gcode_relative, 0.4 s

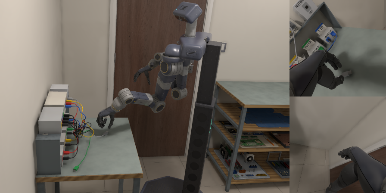R 390 -279 133, 0 0 -100, 100 0 0, 96, tips 15 -12 123, 21 106 124, 4 106 125, -13 107 122, -28 104 102. L 391 369 56, 0 0 -100, -100 -6 0, 23, tips 15 -28 124, 24 -66 125, 6 -66 126, -10 -40 66, -22 -39 60. Base. Camera -224 1760 834, 26 -90 -36, -95 -30 8

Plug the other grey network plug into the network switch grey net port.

T1 G91 G1 X-0.1 Y0.1 Z0.1
T2 G91 G1 X1.9 Y2.6 Z-32.4 A-1.5 B0.2 C-8.3 S17.2
T2 M100 (thumb) 0.5 -1.1 0.7
T2 M100 (index) -0.6 1.5 0.6
T2 M100 (middle) 0.0 -0.3 1.1
T2 M100 (ring) -0.1 0.2 0.8
